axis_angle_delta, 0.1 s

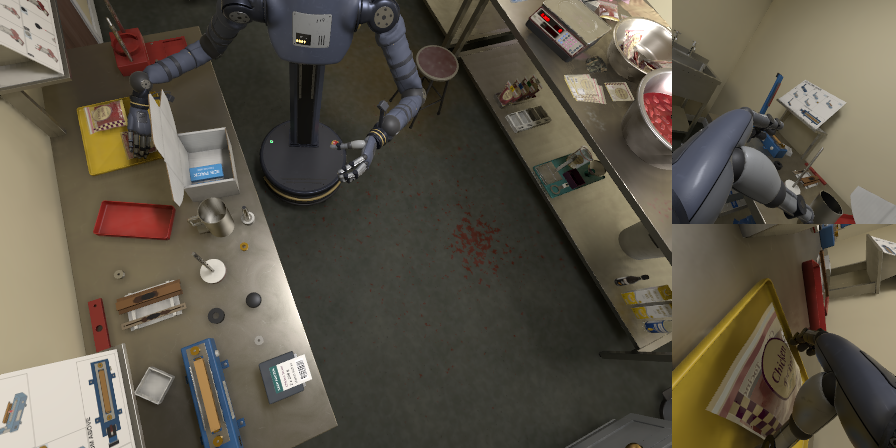R 331 -646 868, 23 -52 -82, 94 35 4, 96, tips 16 -25 116, 21 119 116, 4 119 117, -13 120 114, -27 113 96. L 560 76 1169, 20 -97 -17, -94 -15 -29, 96, tips 15 12 123, 21 -106 124, 4 -106 125, -13 -107 122, -28 -104 102. Base. Camera 1079 -51 2062, -33 12 -94, 4 99 11

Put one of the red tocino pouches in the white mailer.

right position: 0.0 0.0 0.0; rotation: 0.93 0.36 0.00 2.7; thumb: 0.0 0.2 0.1; index: 0.0 0.0 0.0; middle: 0.1 0.0 0.0; ring: 0.0 -0.2 0.1; little: -0.1 0.2 -0.2
left position: 0.0 0.0 0.0
base: 0.0 0.0 0.0
